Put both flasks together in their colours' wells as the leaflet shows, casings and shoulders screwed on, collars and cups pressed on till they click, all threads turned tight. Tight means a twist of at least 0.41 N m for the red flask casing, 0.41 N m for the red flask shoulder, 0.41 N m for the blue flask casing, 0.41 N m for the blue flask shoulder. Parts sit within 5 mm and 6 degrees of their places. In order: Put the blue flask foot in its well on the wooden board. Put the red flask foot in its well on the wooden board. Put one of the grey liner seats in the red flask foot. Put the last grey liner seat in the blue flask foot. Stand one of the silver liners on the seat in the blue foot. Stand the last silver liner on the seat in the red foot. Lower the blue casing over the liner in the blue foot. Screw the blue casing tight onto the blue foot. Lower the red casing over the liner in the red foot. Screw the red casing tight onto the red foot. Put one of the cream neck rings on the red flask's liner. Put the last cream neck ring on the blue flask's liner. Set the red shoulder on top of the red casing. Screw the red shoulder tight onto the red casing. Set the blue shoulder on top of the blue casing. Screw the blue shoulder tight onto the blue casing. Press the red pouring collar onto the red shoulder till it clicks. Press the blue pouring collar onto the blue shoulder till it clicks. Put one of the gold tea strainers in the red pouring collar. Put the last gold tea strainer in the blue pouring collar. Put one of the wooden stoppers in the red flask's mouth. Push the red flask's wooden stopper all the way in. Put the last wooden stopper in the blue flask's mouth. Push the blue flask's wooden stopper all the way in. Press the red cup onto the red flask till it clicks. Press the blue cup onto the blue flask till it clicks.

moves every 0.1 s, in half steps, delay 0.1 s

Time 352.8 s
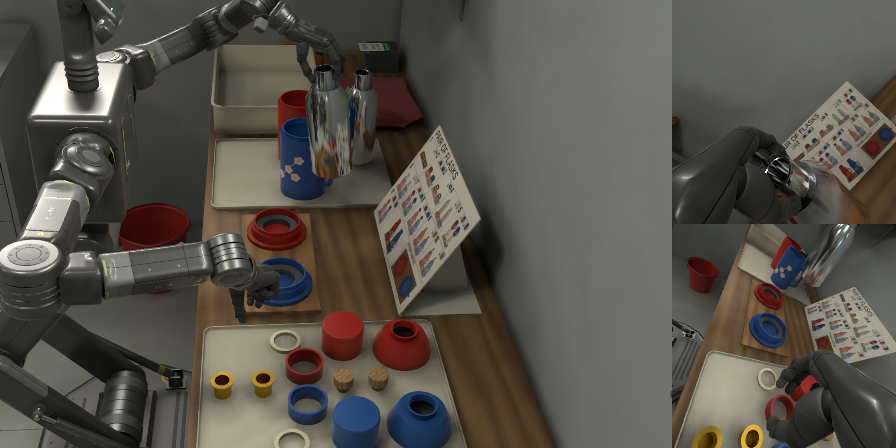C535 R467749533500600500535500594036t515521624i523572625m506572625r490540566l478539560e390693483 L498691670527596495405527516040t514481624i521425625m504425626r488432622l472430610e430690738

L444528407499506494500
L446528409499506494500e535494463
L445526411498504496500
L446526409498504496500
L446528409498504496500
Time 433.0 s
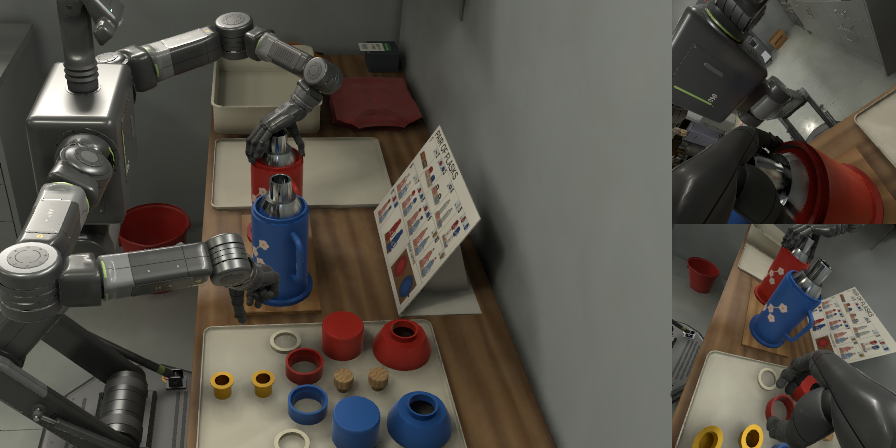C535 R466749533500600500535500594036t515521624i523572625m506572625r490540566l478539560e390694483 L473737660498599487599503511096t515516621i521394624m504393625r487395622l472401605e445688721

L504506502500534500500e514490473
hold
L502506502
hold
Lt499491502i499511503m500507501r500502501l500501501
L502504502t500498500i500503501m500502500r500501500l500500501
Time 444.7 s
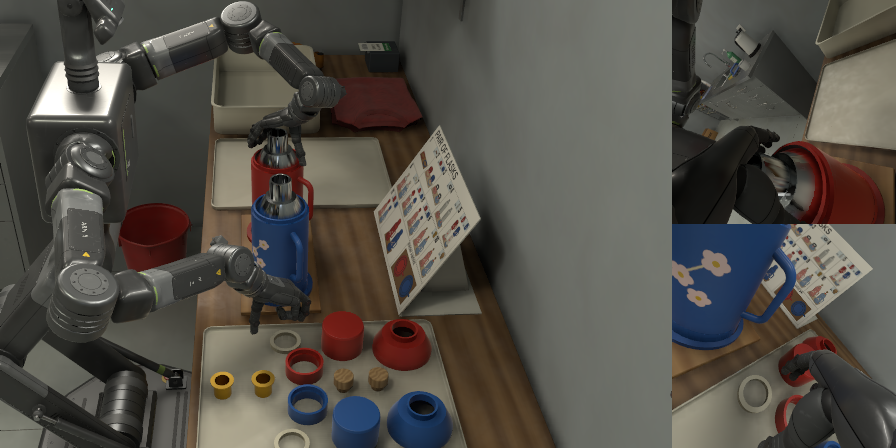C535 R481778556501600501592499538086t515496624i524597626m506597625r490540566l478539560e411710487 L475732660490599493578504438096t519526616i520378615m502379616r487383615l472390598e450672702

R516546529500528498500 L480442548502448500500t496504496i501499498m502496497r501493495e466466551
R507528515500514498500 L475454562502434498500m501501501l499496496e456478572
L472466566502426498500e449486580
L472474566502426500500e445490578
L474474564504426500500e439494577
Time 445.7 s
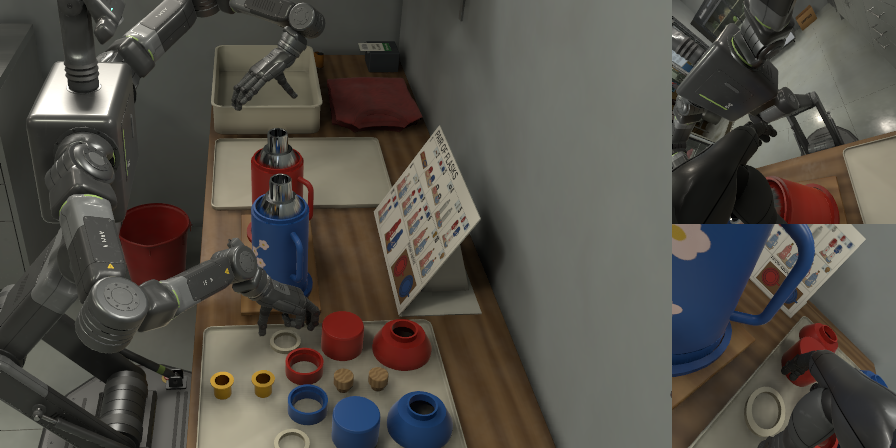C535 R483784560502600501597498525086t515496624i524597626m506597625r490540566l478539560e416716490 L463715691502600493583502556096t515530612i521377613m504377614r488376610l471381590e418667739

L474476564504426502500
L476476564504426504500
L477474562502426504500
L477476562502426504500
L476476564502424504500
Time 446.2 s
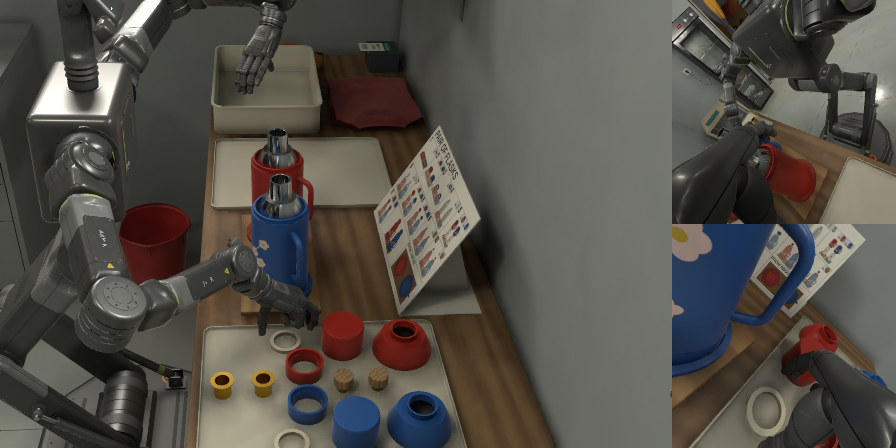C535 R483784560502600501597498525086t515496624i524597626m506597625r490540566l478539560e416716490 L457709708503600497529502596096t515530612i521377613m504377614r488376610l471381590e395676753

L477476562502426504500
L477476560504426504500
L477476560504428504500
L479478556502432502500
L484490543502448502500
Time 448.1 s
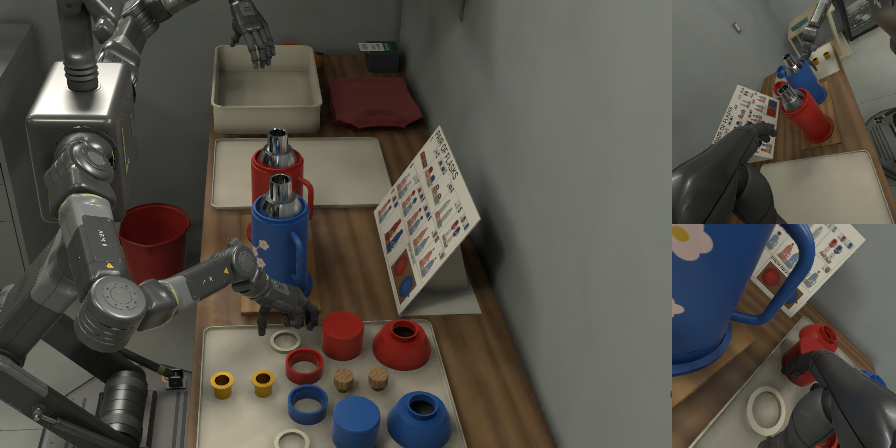C535 R483785560502600501597498525085t515497624i523597626m506597625r490540566l478539560e416717490 L450704727500600500450500587096t515530612i521377613m504377614r488376610l471381590e375694758

R500528498498500502500t500502500
R502528498t500501500i501500500
R502528500t500505500i500497500m500497500r500500499l501500499
R500526500t500499500i500501500m500499500r500500501l501500500
R500516498t500504500i500499500m500497500r500500499
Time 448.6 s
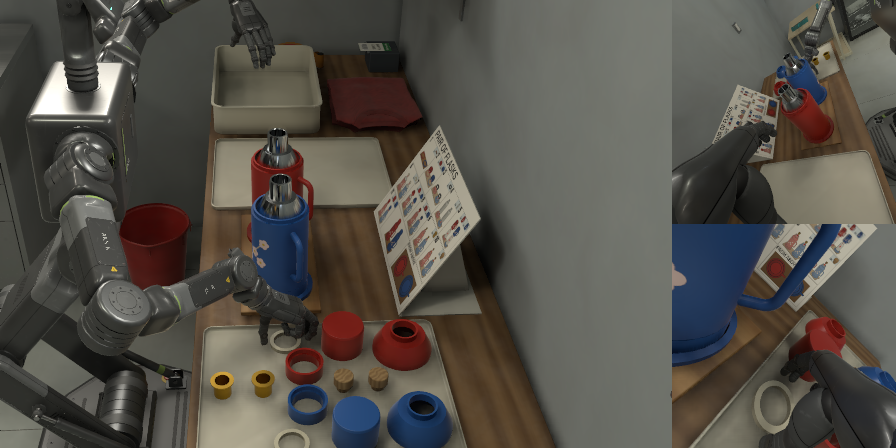C535 R483791560501600500597499525076t515502625i524594626m506593625r490540565l479539559e416719491 L450704727500600500450500587096t515530612i521377613m504377614r488376610l471381590e375694758

R500506500t500498499m500501500r500500501
hold
Rt500498500
Rt500503500i500499499m500497500
Rt500509500i500493499m500491500
Rt500512500i500489500m500488500
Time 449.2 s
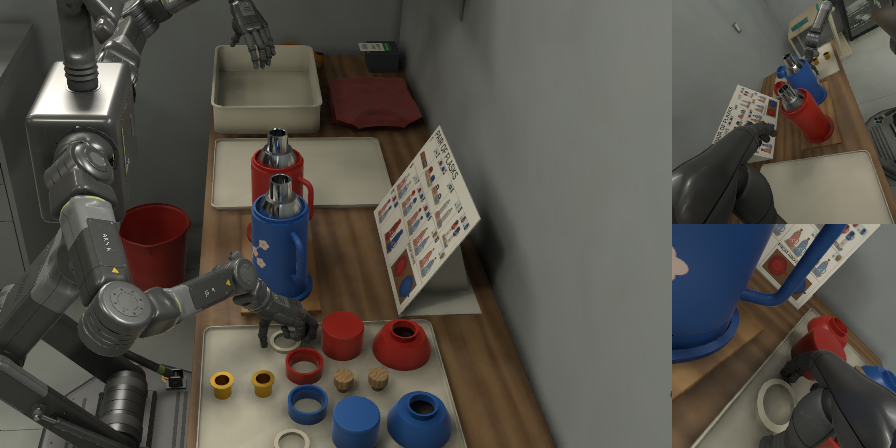C535 R483793560501600500597499525073t515502624i524591625m506590625r490540566l479539560e417720491 L450704727500600500450500587096t515530612i521377613m504377614r488376610l471381590e375694758

Rt500513500i500487500m500488500
Rt500513500i500487500m500490500
Rt501502500i500501500m501500500
Rt501507500i499501500m500499499r500500499l500500499
Rt501512500i499499500m500497499r500500497l500500497
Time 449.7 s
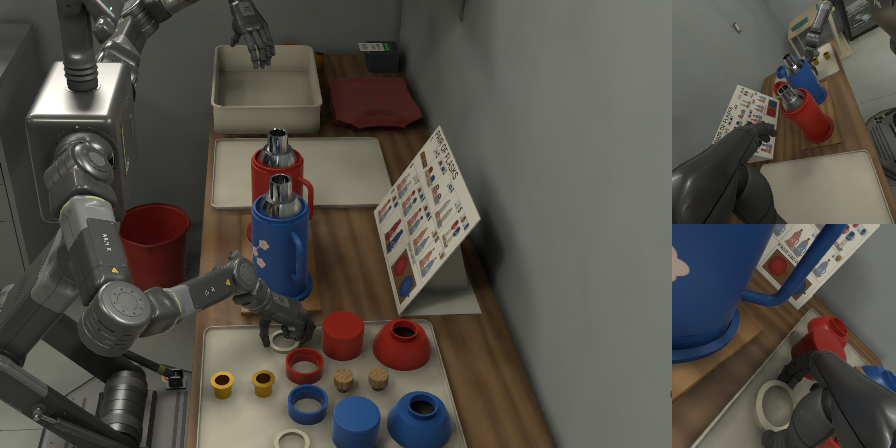C535 R483793560501600500597499525061t515507624i524582625m506582625r490540566l479539559e417720491 L450704728500600500450500587096t515530612i521377613m504377614r488376610l471381590e375694758

Rt501513500i499496500m500495499
Rt501514500i500494500m500494500r500500497
Rm500493499r500500497l501501498
Rt501513499l501501498
R502502498r500500497l501501498
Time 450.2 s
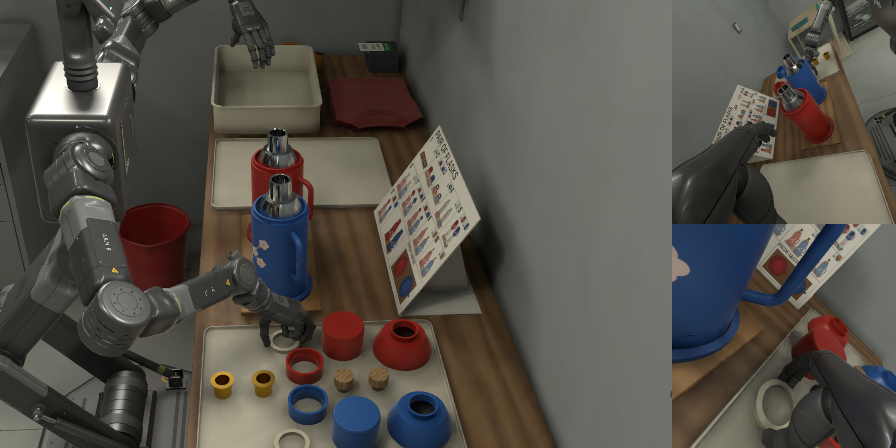C535 R483793560501600500597499525059t515508625i524582626m506582625r490540562l479540556e417720491 L450704727500600500450500587096t515530612i521377613m504377614r488376610l471381590e375694758

Rr500500497l500500498
R502498498
R502474500r500501497l500500498
R502446504
R501418512
R498400518500498500500r499501499l500501499
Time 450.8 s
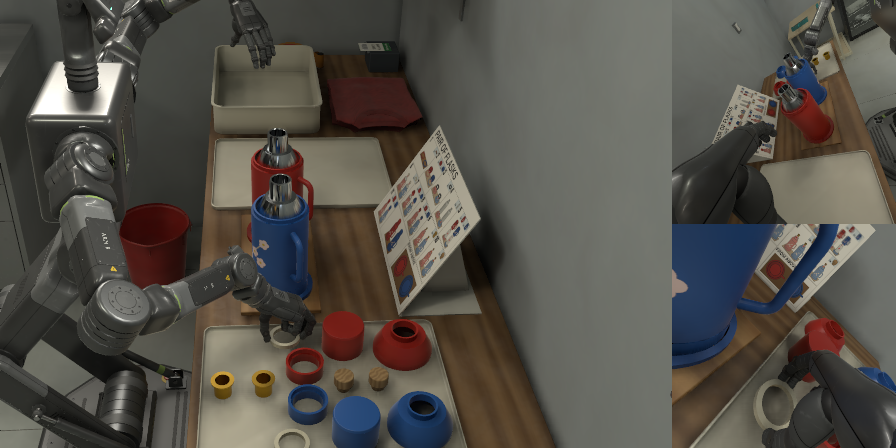C535 R483786561501600500597499525059t515508624i524582626m506582625r491541557l479540552e416717490 L450704727500600500450500587096t515530612i521377613m504377614r488376610l471381590e375694758

R498392524500496500500
R498394528502496500500
R497394530r500502499l500501499
R497392530500496500500e531476511
R497394530e537474513
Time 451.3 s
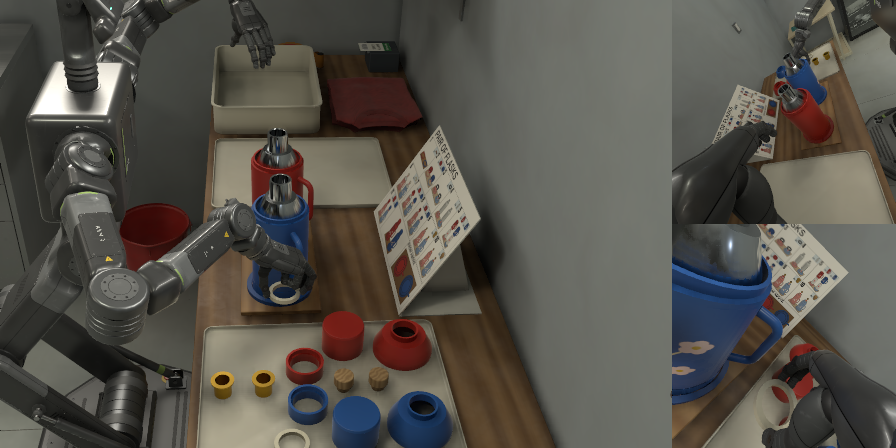C535 R482758568502600500596498528059t515508624i524582626m506582625r490542556l478542551e421711491 L450704727500600500450500587096t515530612i521377613m504377614r488376610l471381590e375694758

R499394530500496502500
R497396534500496502500
R497396538500496500500
R496400542500496500500
R498402548500494500500
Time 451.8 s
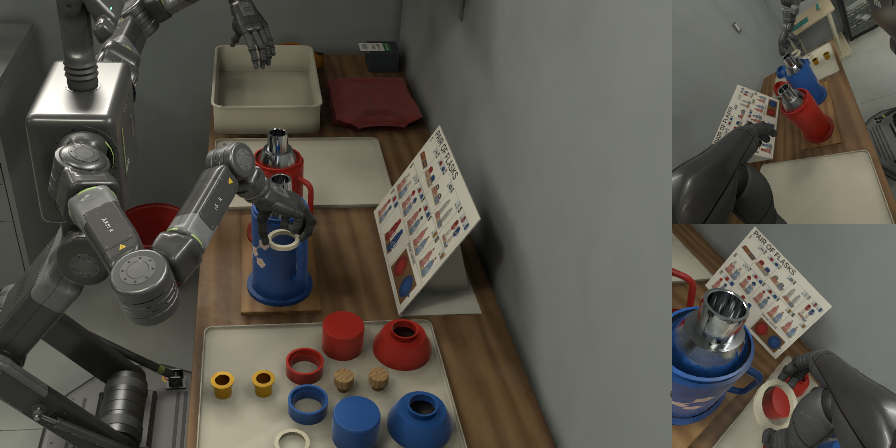C535 R481731577502600500595498531059t515508624i524582626m506582625r490543556l478542551e434705498 L450704727500600500450500587096t515530612i521377613m504377614r488376610l471381590e375694757

R497408556500494500500
R494416568500494500500e571456562
R493432582500492500500e570454572
R492454594500490500500
R489476601500490500500
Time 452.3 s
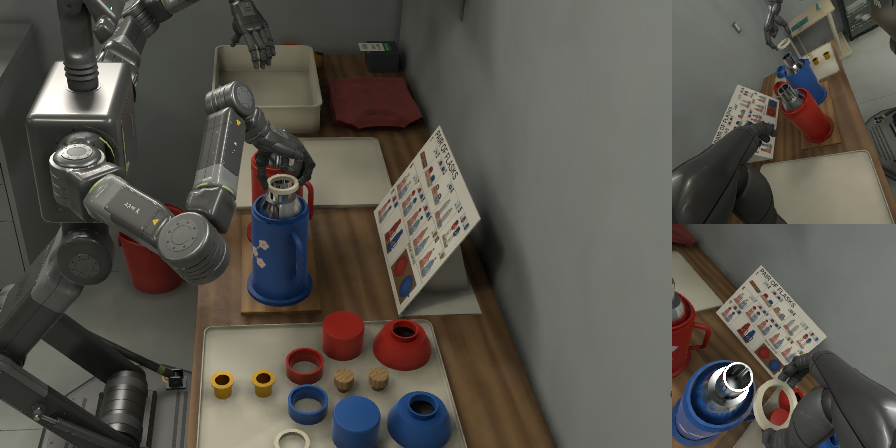C535 R480710595502600500593498537059t515508624i524582626m506582625r490543556l478542551e453694516 L450704728500600500450500587096t515530612i521377613m504377614r488376610l471381590e375694758

R489492605502490500500 L500498498
R491500606502488500500
R491502606502488500500
R489502605502488500500
R487502607500490500500
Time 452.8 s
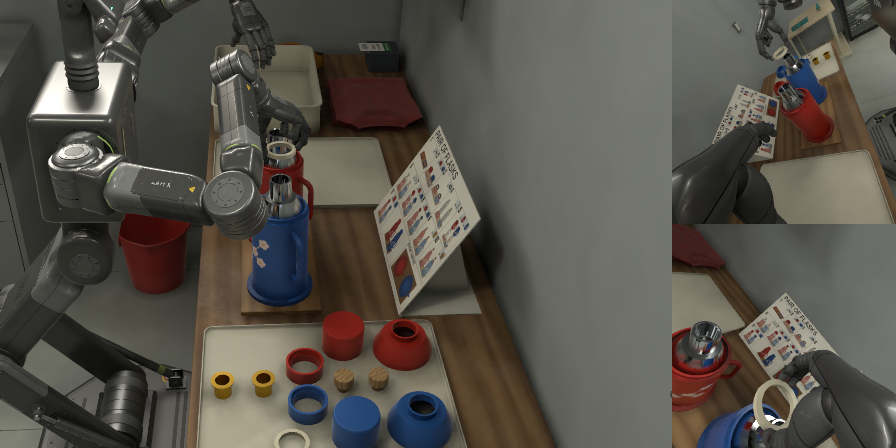C535 R477708623501600500589499546059t515508624i524582626m506582625r490543556l478542551e465691541 L450704728500600500450500587096t515530612i521377613m504377614r488376610l471381590e375694758

R489500607500490498500
R489500605502488498500e509468587 Le500500498
R489504601502488500500e503462579
R490508591502490500500e498474576
R493520564t500513499m500494499
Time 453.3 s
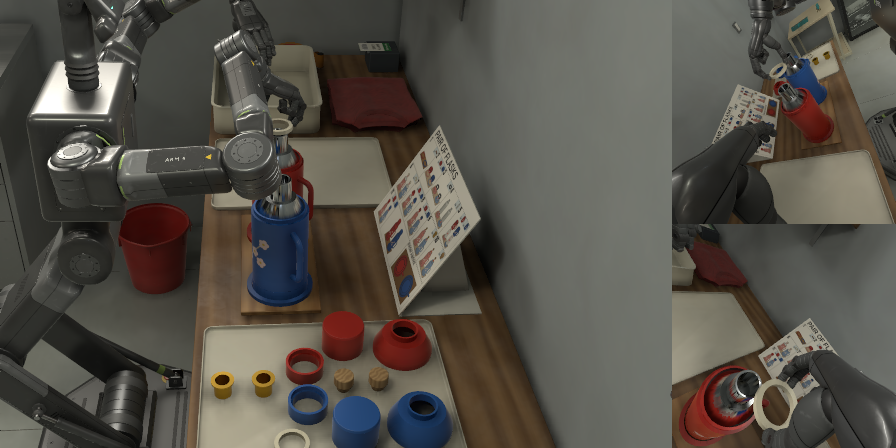C535 R475709651501600500583499555059t515508624i524582626m506582625r490543556l478542551e467684564 L450704728500600500450500587096t515530612i521377613m504377614r488376610l471381590e375694758

R495532532502496500500
R499520508502498498500
hold
R498498496
hold
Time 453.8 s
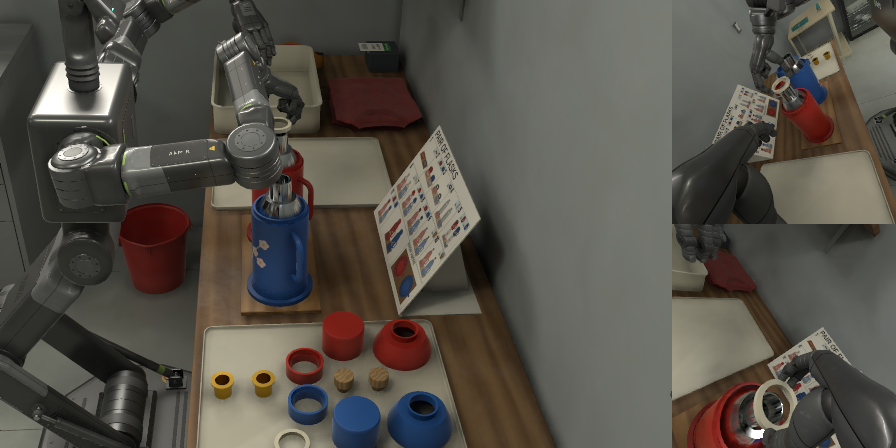C535 R474714658502600501582498557058t515508624i524582626m506582625r490543556l478542551e468686568 L450704727500600500450500587096t515530612i521377613m504377614r488376610l471381590e375694758

hold
hold
hold
R498496496
hold
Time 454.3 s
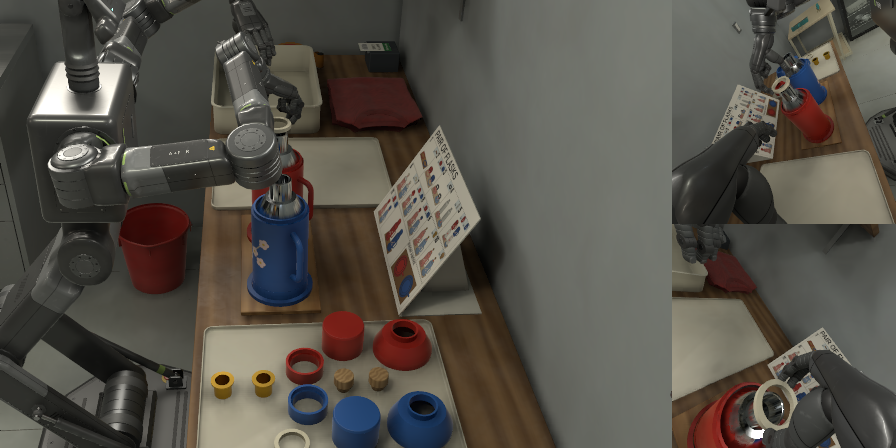C535 R474714658502600501582498557058t515508624i524582626m506582625r490543556l478542551e468686568 L450704728500600500450500587096t515530612i521377613m504377614r488376610l471381590e375694757

hold
hold
R500520496500500502500
R501540494
R501552494
R500552496
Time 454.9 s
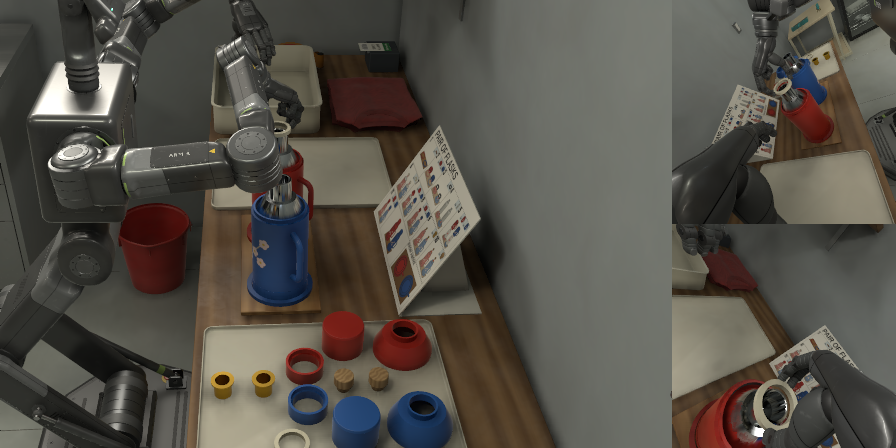C535 R474719658501600501582499557058t515508624i524582626m506582625r490543556l478542551e468691566 L450704728500600500450500587096t515530612i521377613m504377614r488376610l471381590e375694758

R500546498
R500536498
R498518498
hold
hold
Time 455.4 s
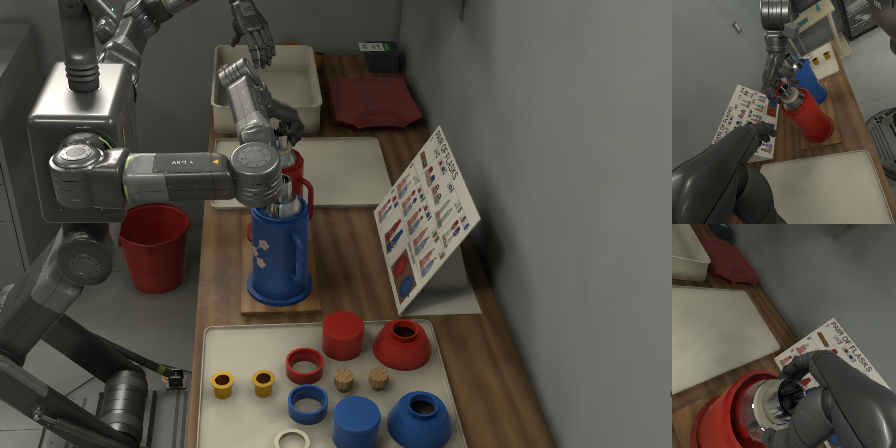C535 R474728658501600501582499557058t515508624i524582626m506582625r490543556l478542551e469695566 L450704728500600500450500587096t515530612i521377613m504377614r488376610l471381590e375694758

Rt500510500i500496500m500495500
R500494498t500503500i500499500m500498500
Rt500499500i500501500m500501500
Rt500499500i500501500
Rt500498500i500502500m500502500
R498494496t500498500i500503500m500502500
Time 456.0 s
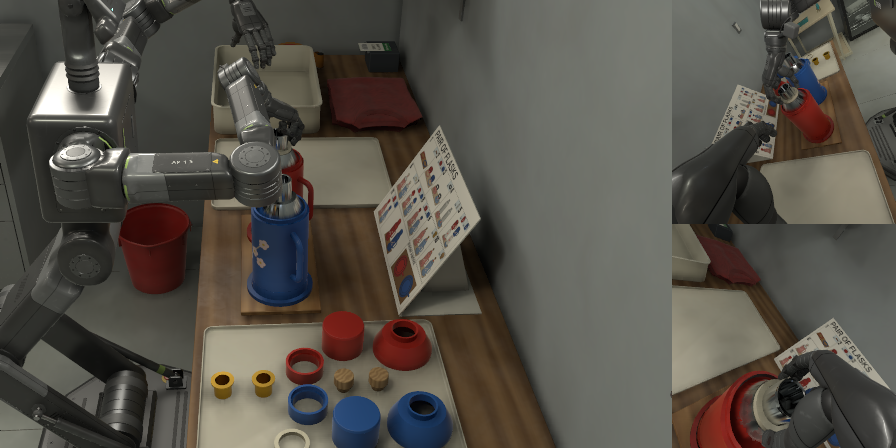C535 R474728658501600501582499557062t514507624i524583626m506583626r490543556l478542551e469695566 L450704728500600500450500587096t515530612i521377613m504377614r488376610l471381590e375694758

R499472486t500495500i500506500m500506500r500499501l500499501
R501450470500502500500t500491500i500511500m500511500r500499502e498468480
R505446436t500491500i500511500m500511500r500498506l500499504e496472448
R508456406500502500500r500499504l501497505e493484419
R510466386500504500500t501498500r500499507l501498506e486490400
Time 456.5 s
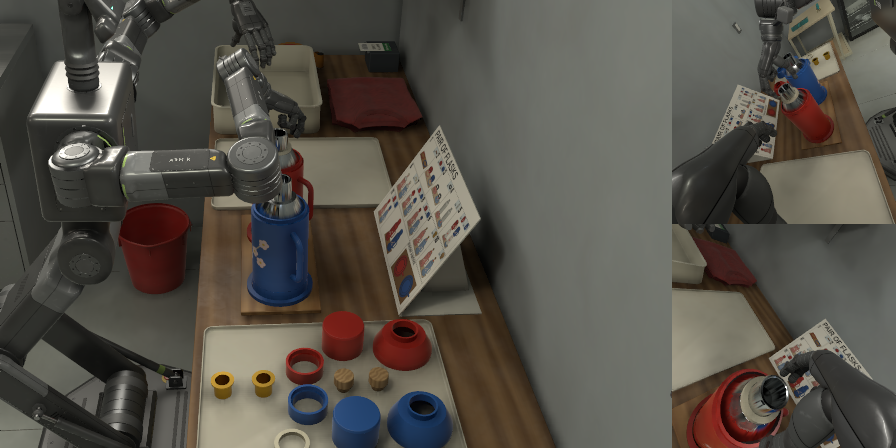C535 R475719649501600501583499556084t514497624i524596626m506595626r490541560l478541553e468690555 L450705728500600500450500587096t515530612i521377613m504377614r488376610l471381590e375694757

R510464384500504500500
R508470386500504502500m500501500r500499504l500500503
R508472386
R510480384500502500500
R510490384500504500500
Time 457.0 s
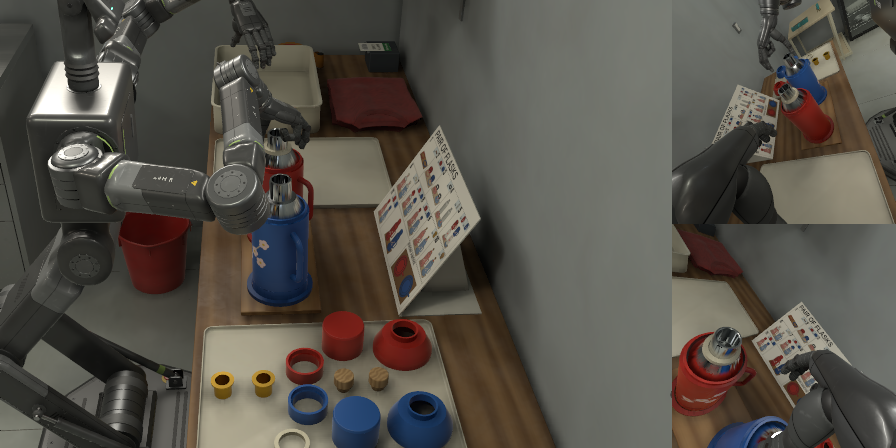C535 R477711619501600501584499554087t515496624i524598626m506597626r490540566l478539559e460691528 L450704728500600500450500587096t515530612i521377613m504377614r488376610l471381590e375694758

R510504382i499500500
R510516384498504500500
R510532386498504500500e420526405
R509544394e413526414
R509556398500502500500e406530422
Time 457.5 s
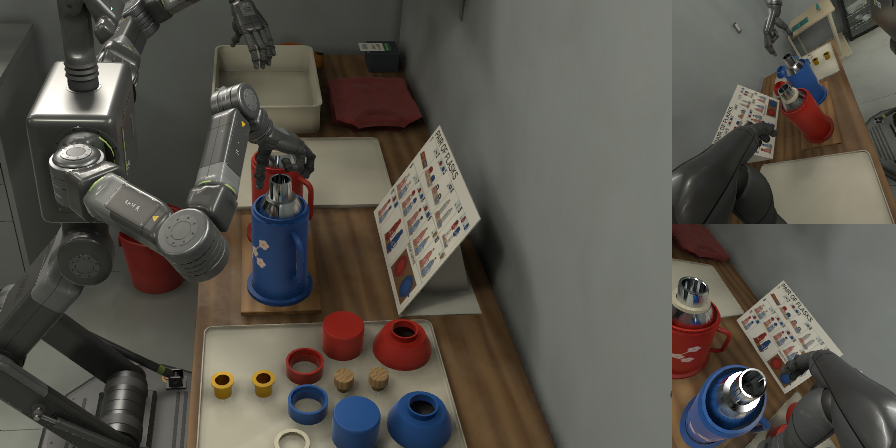C535 R480716590501600501586498551087t515496624i523598626m506597626r490540566l478539559e440697502 L450704728500600500450500587096t515530612i521377613m504377614r488376610l471381590e375694757

R508562402500504500500e403524432
R508564402
R510562403500504500500
R510564403
R510566403500504500500
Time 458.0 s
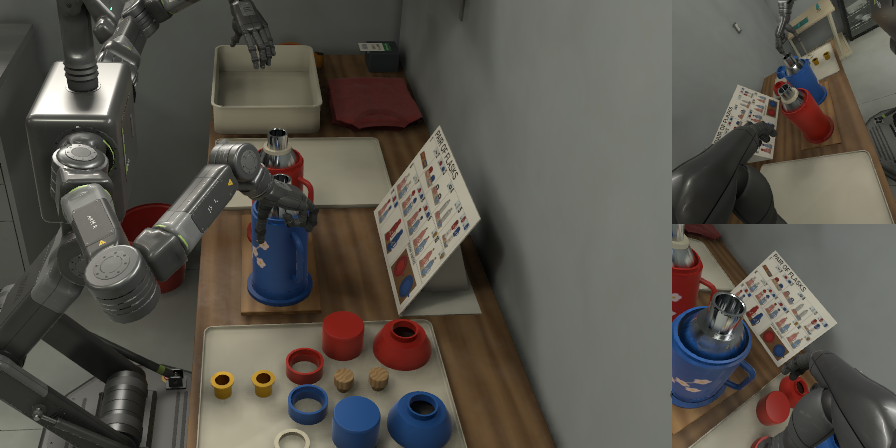C535 R482730567501600501587498549087t515496624i523598626m506597626r490540566l478539559e419701489 L450704727500600500450500587096t515530612i521377613m504377614r488376610l471381590e375694757

R510564405
R510564403
R508564402500504500500
R508564402
R510564405
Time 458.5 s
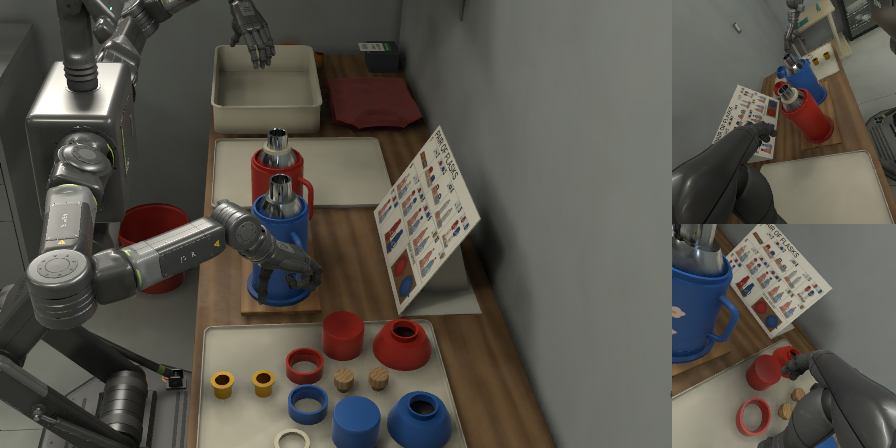C535 R484749539501600501589498546087t515496624i523598626m506597626r490540566l478539559e397697483 L450704727500600500450500587096t515530612i521377613m504377614r488376610l471381590e375694757

R510566403498504500500
R510564405
R510564403
R510564403500502498500
R510566405500504498500
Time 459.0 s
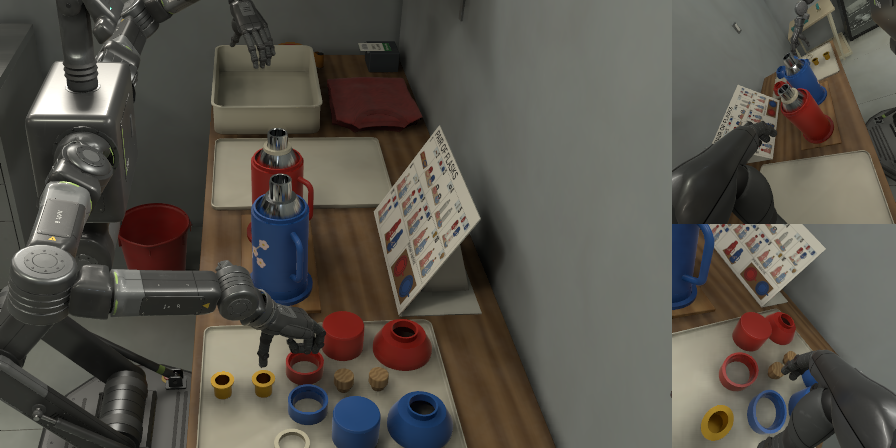C535 R487766513501600501590499544087t515496624i523598626m506597626r490540566l478539559e394696483 L450704727500600500450500587096t515530612i521377613m504377614r488376610l471381590e375694757

R510564407
R509560412498502500500
R507550436498502500500
R505542462
R501524484
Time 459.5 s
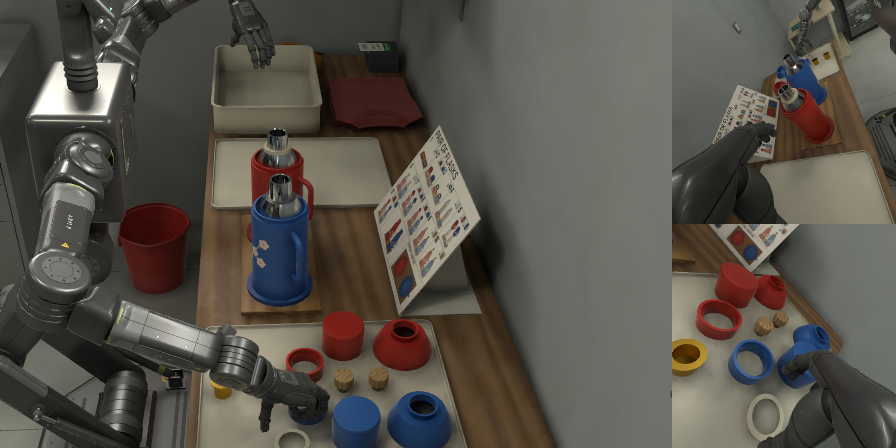C535 R489782492502600501591498542087t515496624i523598626m506597626r490540566l478539559e399700483 L450704727500600500450500587096t515530612i521377613m504377614r488376610l471381590e375694757

hold
hold
hold
hold
hold
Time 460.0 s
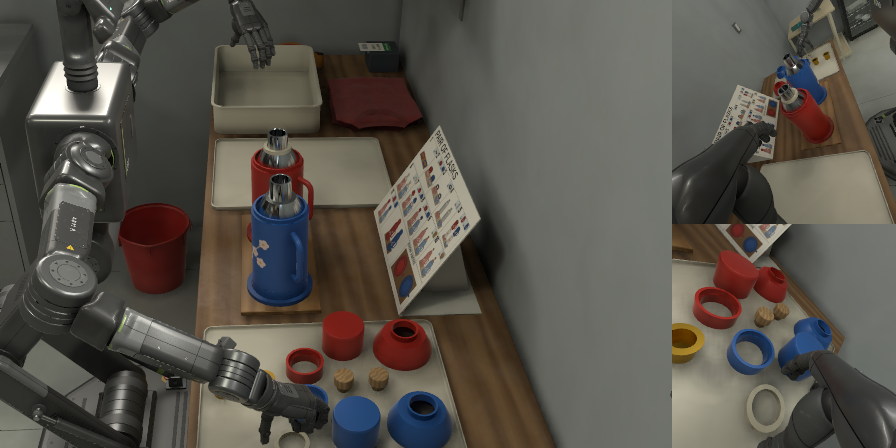C535 R489784491502600501591498542087t515496624i523598626m506597626r490540566l478539559e399701483 L450704727500600500450500587096t515530612i521377613m504377614r488376610l471381590e375694757

R504500504
hold
hold
hold
R502508500t500504500i500498500m500498500
R500520500t500503501i501500500m500499500
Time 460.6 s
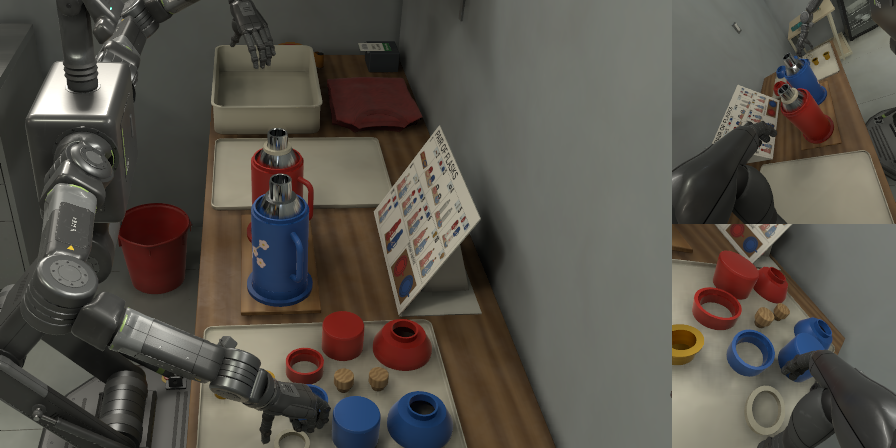C535 R489785491502600501591498542085t515497624i523597626m506597626r490540566l478539559e399701483 L450704727500600500450500587096t515530612i521377613m504377614r488376610l471381590e375694757

R500528502t500507501i500498500m500497500r500500499l501500499
R500530502t500501500i500497500r500500501l501500500
R502528500t500503500i500499500r500501500
R502524500t499498500i500500499r500500501l500500501
R500516502t500501500i500500499m500499500
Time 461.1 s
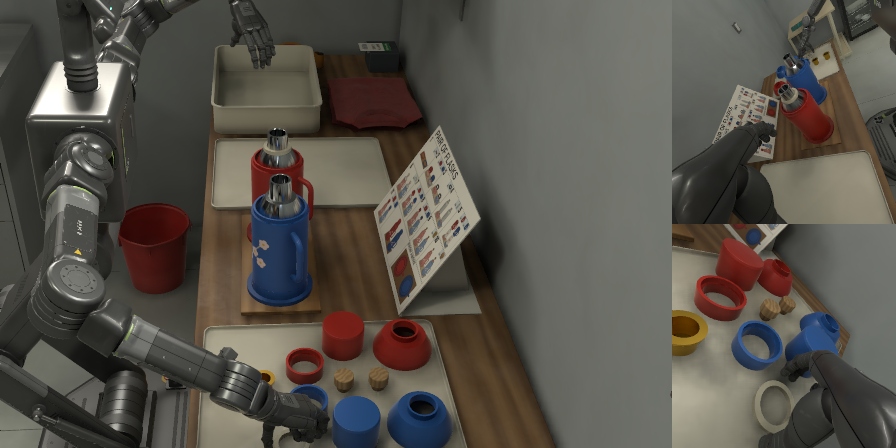C535 R489792492502600501591498542078t515501625i524595626m506594626r490540566l479539559e402704484 L450704727500600500450500587096t515530612i521377613m504377614r488376610l471381590e375694757

Rt500506500i500497500m500496499r500500498l500500499
Rt500500499i500498501m500499500r499500500l500501500
Ri500500501m500501500l500500501
R502500500t500501500i500497500m500497500r500500501l500500501
Rt500507500i500491499m500490500
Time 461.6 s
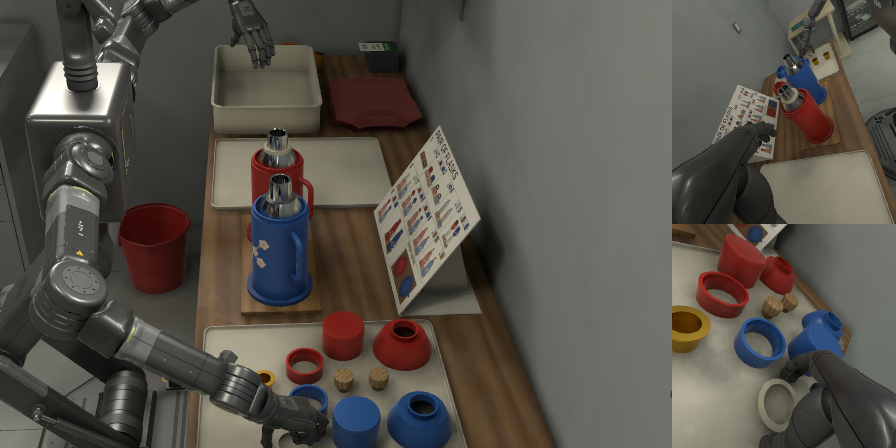C535 R489793492502600500591498542077t515501624i524593626m506593625r490540566l478539560e402704484 L450704727500600500450500587096t515530612i521377613m504377614r488376610l471381590e375694757

Rt500513500i500490499m500488500
R502500500t500513500i500489500m500488500
Rt500512500i500494500m500495500
Rt500502500i500499500m500499500
Rt500507500i500499500m500498499r500500499l500500499
Rt501511500i500496500m500496499r500500497l501500497
